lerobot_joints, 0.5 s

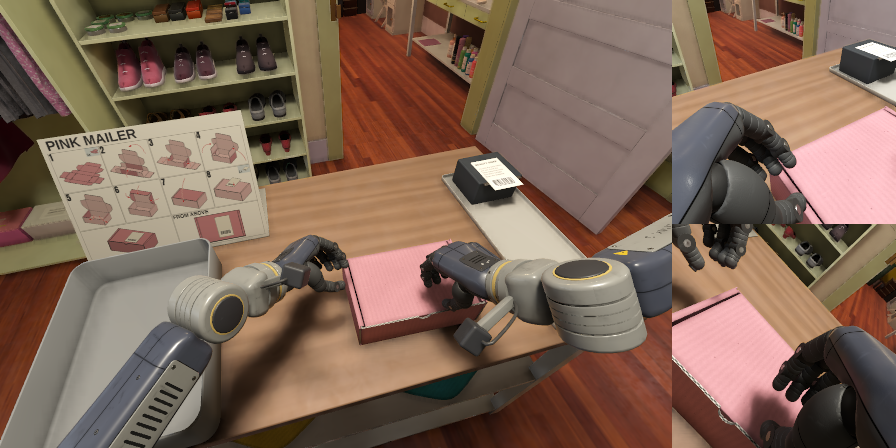R joints 24 92 -91 128 45 -88 89, 390 -10 127, 16 2 -99, 94 29 16, 26, tips 15 26 124, 21 68 125, 4 66 125, -13 67 121, -28 69 109. L joints 79 76 -91 115 94 -38 24, 453 146 133, -1 -63 -78, -96 22 -16, 23, tips 15 -29 124, 21 -66 125, 4 -68 125, -13 -68 121, -28 -70 109. Torso joints 511. Base. Camera 154 183 584, 68 -8 -73, -18 -98 -5
{"right_j1.pos": 23.5, "right_j2.pos": 92.4, "right_j3.pos": -90.5, "right_j4.pos": 128.2, "right_j5.pos": 45.2, "right_j6.pos": -88.2, "right_j7.pos": 88.6, "right_grip.pos": 27, "right_thumb_x.pos": 15.2, "right_thumb_y.pos": 25.9, "right_thumb_z.pos": 124.1, "right_index_x.pos": 20.9, "right_index_y.pos": 68.1, "right_index_z.pos": 124.9, "right_middle_x.pos": 3.6, "right_middle_y.pos": 66.4, "right_middle_z.pos": 125.3, "right_ring_x.pos": -12.7, "right_ring_y.pos": 67.4, "right_ring_z.pos": 121.2, "right_little_x.pos": -27.5, "right_little_y.pos": 68.9, "right_little_z.pos": 108.9, "left_j1.pos": 79.0, "left_j2.pos": 75.8, "left_j3.pos": -91.3, "left_j4.pos": 114.6, "left_j5.pos": 94.3, "left_j6.pos": -38.4, "left_j7.pos": 24.4, "left_grip.pos": 24, "left_thumb_x.pos": 15.1, "left_thumb_y.pos": -29.1, "left_thumb_z.pos": 123.6, "left_index_x.pos": 21.2, "left_index_y.pos": -66.4, "left_index_z.pos": 124.9, "left_middle_x.pos": 4.3, "left_middle_y.pos": -68.2, "left_middle_z.pos": 124.8, "left_ring_x.pos": -12.6, "left_ring_y.pos": -68.4, "left_ring_z.pos": 121.4, "left_little_x.pos": -27.7, "left_little_y.pos": -70.2, "left_little_z.pos": 109.1, "t1.pos": 511.4, "forward.pos": 0.0, "left.pos": 0.0, "turn_left.pos": 0.0}

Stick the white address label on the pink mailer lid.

{"right_j1.pos": 48.6, "right_j2.pos": 98.0, "right_j3.pos": -88.0, "right_j4.pos": 128.2, "right_j5.pos": 61.3, "right_j6.pos": -55.9, "right_j7.pos": 39.4, "right_grip.pos": 19, "right_thumb_x.pos": 14.8, "right_thumb_y.pos": 27.0, "right_thumb_z.pos": 124.6, "right_index_x.pos": 20.9, "right_index_y.pos": 66.1, "right_index_z.pos": 125.4, "right_middle_x.pos": 4.1, "right_middle_y.pos": 66.1, "right_middle_z.pos": 125.6, "right_ring_x.pos": -12.7, "right_ring_y.pos": 66.9, "right_ring_z.pos": 121.2, "right_little_x.pos": -27.6, "right_little_y.pos": 68.6, "right_little_z.pos": 108.9, "left_j1.pos": 70.2, "left_j2.pos": 77.1, "left_j3.pos": -84.3, "left_j4.pos": 106.4, "left_j5.pos": 104.0, "left_j6.pos": -49.4, "left_j7.pos": 1.9, "left_grip.pos": 27, "left_thumb_x.pos": 14.7, "left_thumb_y.pos": -26.4, "left_thumb_z.pos": 124.4, "left_index_x.pos": 21.0, "left_index_y.pos": -67.3, "left_index_z.pos": 124.9, "left_middle_x.pos": 4.3, "left_middle_y.pos": -67.2, "left_middle_z.pos": 124.8, "left_ring_x.pos": -12.7, "left_ring_y.pos": -68.2, "left_ring_z.pos": 121.4, "left_little_x.pos": -27.8, "left_little_y.pos": -69.9, "left_little_z.pos": 109.1, "t1.pos": 509.0, "forward.pos": 0.0, "left.pos": 0.0, "turn_left.pos": 0.0}
